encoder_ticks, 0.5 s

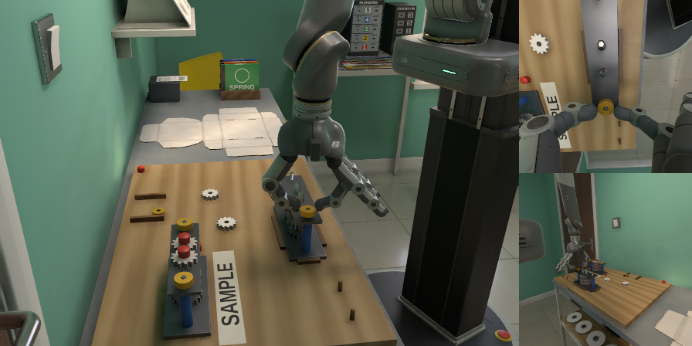R joints -6 41 11 111 -24 34 -130, 547 139 118, 0 0 -100, -87 50 0, 25, tips 0 -25 158, 30 125 157, 0 23 160, -30 125 157. Torso joints 848. Base. Camera 1016 761 555, -46 -78 -43, -86 51 0
1974,2519,2177,3305,1774,2438,563,25,0,-25,158,30,125,157,0,23,160,-30,125,157,848,0,0,2048

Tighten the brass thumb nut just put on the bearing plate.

1971,2519,2174,3304,1777,2438,571,5,0,-20,158,30,124,158,0,18,160,-30,124,157,848,0,0,2048
